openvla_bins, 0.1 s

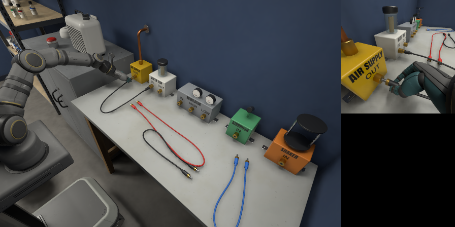R -256 -207 1091, 26 12 96, 77 57 -28, 3, tips 14 29 105, 13 51 106, 5 37 53. Base. Camera 651, 3 -72 -69

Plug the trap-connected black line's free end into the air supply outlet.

127 129 127 126 134 116 0 128 128 128 128 128 128 128 128 128 128 128 128
